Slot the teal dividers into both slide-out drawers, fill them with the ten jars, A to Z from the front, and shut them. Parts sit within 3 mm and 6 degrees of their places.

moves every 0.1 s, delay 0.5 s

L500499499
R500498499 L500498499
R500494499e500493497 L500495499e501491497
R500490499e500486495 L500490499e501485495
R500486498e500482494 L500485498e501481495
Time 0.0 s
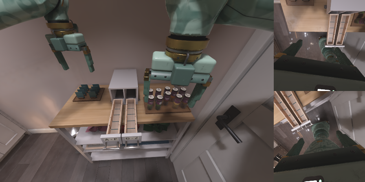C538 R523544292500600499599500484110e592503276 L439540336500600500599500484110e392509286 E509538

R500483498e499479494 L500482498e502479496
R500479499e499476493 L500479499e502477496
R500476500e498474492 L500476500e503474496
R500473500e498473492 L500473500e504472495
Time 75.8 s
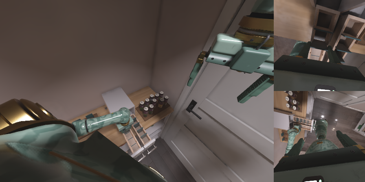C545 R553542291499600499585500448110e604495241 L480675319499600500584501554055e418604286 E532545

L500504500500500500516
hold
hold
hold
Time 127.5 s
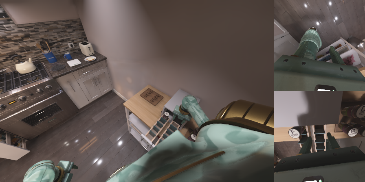C545 R583657324499600501582501443052e592604254 L417661250500600500506500600071e425610178 E469545

R546502509500501500500e514493512
R539503516500501500500e512497520
R527506514
R514506508
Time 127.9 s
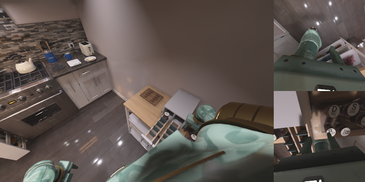C545 R601657312500600500579500439052e596598240 L417661251500600500506500600071e425610178 E469545

R505503503
R501500501500500499500
hold
hold
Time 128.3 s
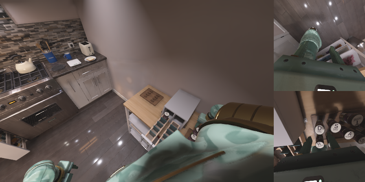C545 R616659317499600500579501438052e601596245 L417661250500600500506500600071e425610178 E469545

R497510499
R495520499
R496524499
R498523500
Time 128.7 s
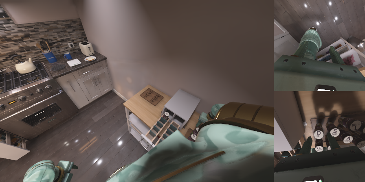C545 R617659318500600500579500438052e601596247 L417661250500600500506500600071e425610178 E469545

R500517500
R499510499
R500504499
R500501500
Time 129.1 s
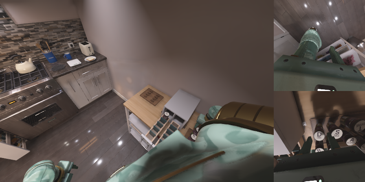C545 R615668318500600500579500438052e599598248 L417661250500600500506500600071e425610178 E469545

hold
R500500500
R500500500500500500482
hold
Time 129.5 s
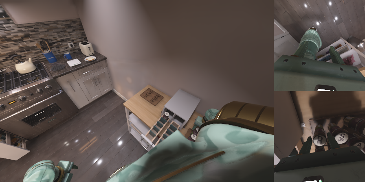C545 R615672317500600500579500438052e597600249 L417661250500600500506500600071e425610178 E469545

hold
hold
R500499500500500500491
hold
hold
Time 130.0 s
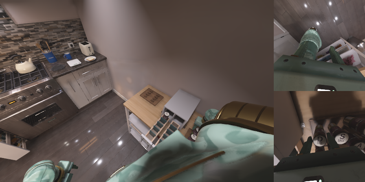C545 R615672318500600500579500438040e597600249 L417661250500600500506500600071e425610178 E469545

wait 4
R500486500
R500471500
R501459500
R501450500e515486494
R499446500
R495449498
R479464492499498500500
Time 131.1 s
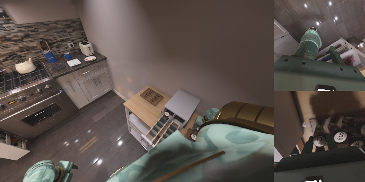C545 R615666318500600501579500438040e599598247 L417661250500600500506500600071e425610178 E469545

R462481487500497500500e502493487
R451491486500497500500e495500488
R448497489500497501500e495503495
R449503502500496501500e498507511
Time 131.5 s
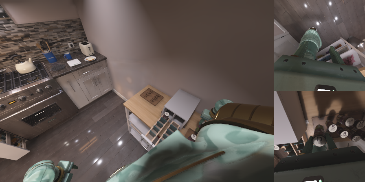C545 R613641317500600501579500439040e606590244 L417661250500600500506500600071e425610178 E469545

R450506516500496501500e498511528
R452509524500496501500e495514537
R453511526500496500500e490516540
R454511527500497500500e486516541
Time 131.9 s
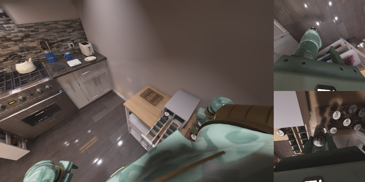C545 R592639312501600500582500443040e606589240 L417661251500600500506500600071e426610178 E469545

R456510528500497501500e482516541
R460509531e479514540
R466507533501498501500e478512538
R476503527e481508529
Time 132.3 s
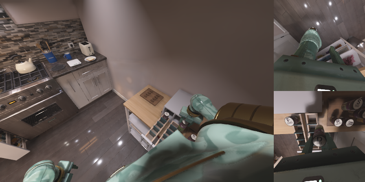C545 R574643320501600500585499447040e604595254 L417661250500600500506500600071e425610178 E469545

R485501519
R493500510
R498500502500500500500
R500499500
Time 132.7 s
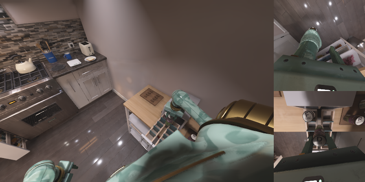C545 R557647333500600499587500450040e595601272 L417661250500600500506500600071e425610178 E469545

hold
R500500500
R500503499
R501507499
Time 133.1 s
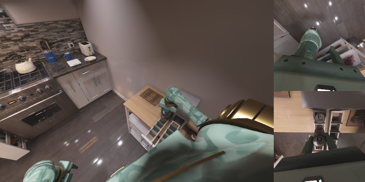C545 R553647338500600500587500450040e591602278 L417661250500600500506500600071e425610178 E469545

R501509499
R500511499
R500515500
R500519500
R500522499
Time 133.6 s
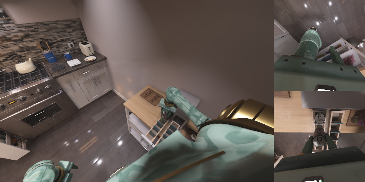C545 R553649338500600500587500450040e591603277 L417661250500600500506500600071e425610178 E469545

R500523499
R500520499
R500516500
R500510500
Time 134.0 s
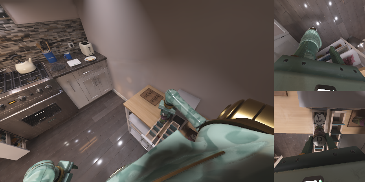C545 R553655338500600500587500450040e589604275 L417661250500600500506500600071e425610178 E469545

R500505500
R500503499
hold
hold
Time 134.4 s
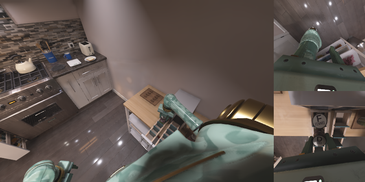C545 R553665338500600500587500450040e587606274 L417661250500600500506500600071e425610178 E469545

hold
R500500500500500500511
hold
hold
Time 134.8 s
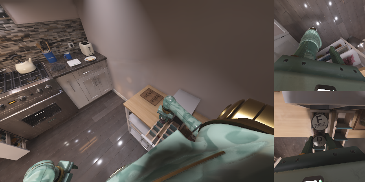C545 R553667338500600500587500450040e586606274 L417661250500600500506500600071e425610178 E469545

hold
R500490500
R500474500e503498500
R509470493e511495493
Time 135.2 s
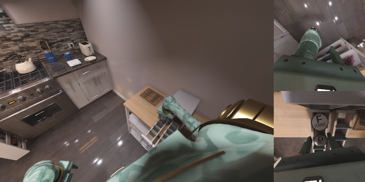C545 R553667338500600500587500450051e586606274 L417661250500600500506500600071e425610178 E469545

R524480480e522491480
R536491470500499500500e528487468
R542497466500498500500e527484461
R542500465499497500500e523482459
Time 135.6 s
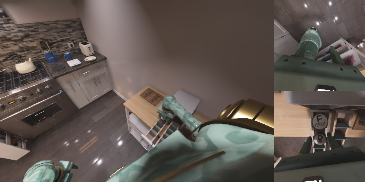C545 R553660338500600500587500450051e587605274 L417661250500600500506500600071e425610178 E469545

R541500465499497500500e519482459
R541500465499497500500e516481459
R541500466499496500500e512480460
R541500466500496500500
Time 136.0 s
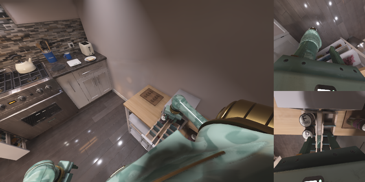C545 R567656327500600501587501452051e598600261 L417661250500600500506500600071e425610178 E469545

R541500465500496499500
R541500466500496499500e496485463
R540500467500496500500e481498464
R539500466499496500500e471507468
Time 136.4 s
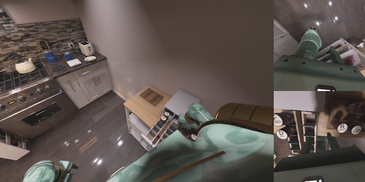C545 R587656311499600500590501457051e605592243 L417661250500600500506500600071e425610178 E469545

R539501465499496500500e473506474
R540501465500496500500e478504480
R540501466500496500500e481505486
R540501466499496500500e486504491
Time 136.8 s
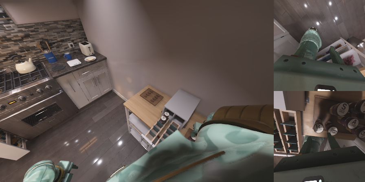C545 R603656298500600501593501462051e603585226 L417661250500600500506500600071e425610178 E469545

R539501466499497500500e494499493
R539501467500498500500e495501497
R539502468500498499500e499501500
R533504472e503499502
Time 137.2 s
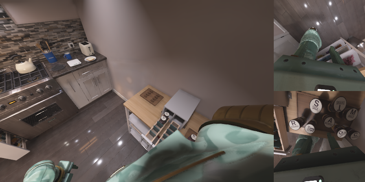C545 R622656283499600501595501468051e593588217 L417661250500600500506500600071e425610178 E469545

R523507481
R513507490
R505504497
hold
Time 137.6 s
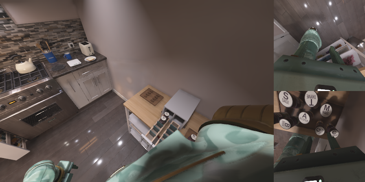C545 R641657266500600500596500472051e591587215 L417661250500600500506500600071e425610178 E469545

hold
hold
hold
R499501500
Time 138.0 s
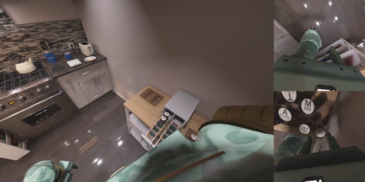C545 R647659262500600500596500472051e592587216 L417661250500600500506500600071e425610178 E469545

R499501501
hold
hold
hold
R502510500500502501500
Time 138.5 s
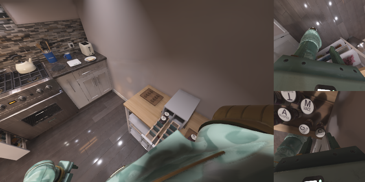C545 R646660262500600500596500472051e592587216 L417661250500600500506500600071e425610178 E469545

R504519500500503501500
R503523500
R501522501500501499500
R500516500
R499509500
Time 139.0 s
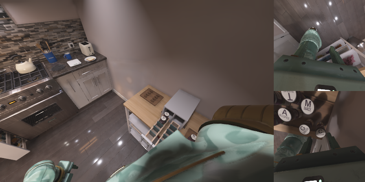C545 R646660262500600500596500472051e592588217 L417661250500600500506500600071e425610178 E469545

R499504499
R500501500
hold
R500500500500500500482
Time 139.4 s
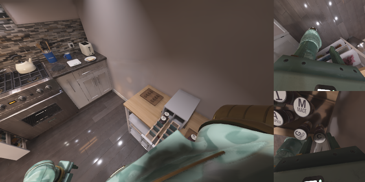C545 R647671263500600500595500469051e592592221 L417661250500600500506500600071e425610178 E469545

hold
hold
hold
hold
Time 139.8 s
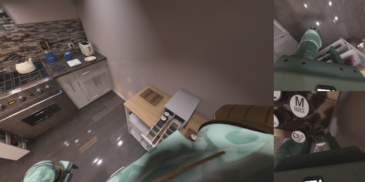C545 R647672262500600500595500469051e592592222 L417661250500600500506500600071e425610178 E469545

R500500500500500500490
hold
hold
R500486500
R501471500e501491489
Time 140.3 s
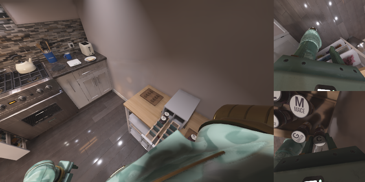C545 R647672262500600500595500469041e592592222 L417661250500600500506500600071e425610178 E469545

R501457499e504485485
R500448501e504485485
R499445502e501491490
R496448503e502489490
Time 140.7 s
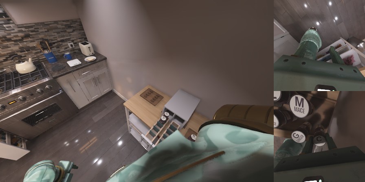C545 R647668262500600500595500469040e592591221 L417661250500600500506500600071e425610178 E469545

R481463512500501500500e501489489
R465480521e497494492
R456492526500502500500e494501496
R453498528500503501500e494504500
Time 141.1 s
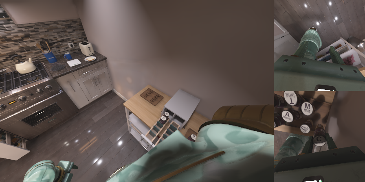C545 R647646263500600500595500469040e592586215 L417661250500600500506500600071e425610178 E469545

R452500529500503501500e497506503
R452500529500503501500e499507506
R452500529500503500500e501509509
R452499529501503500500e503509513
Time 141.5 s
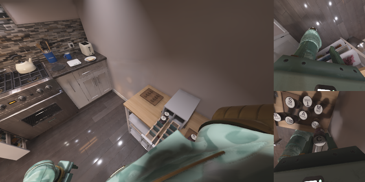C545 R631638272501600500594499467040e591583211 L417661250500600500506500600071e425610178 E469545

R451499529501503501500e505511517
R452500528500504501500e507512521
R453502529500504500500e507514526
R453503529500503500500e505517531
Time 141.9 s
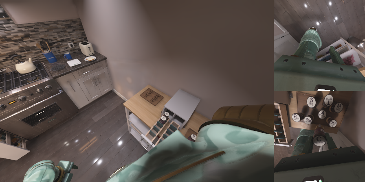C545 R613638282501600499593499463040e590586213 L417661250500600500506500600071e425610178 E469545

R453506528501503501500e501519534
R453508528501503501500e496521535
R453509527500503501500e491521538
R454509528500503500500e486521539
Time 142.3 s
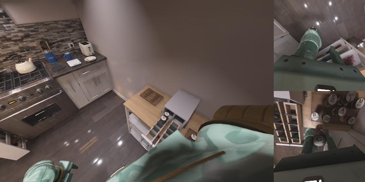C545 R592639294501600499590499457040e593592223 L417661251500600500506500600071e425610178 E469545

R454509529501503500500e482521540
R455509530e478519540
R460507532e476516540
R466505533e476511539
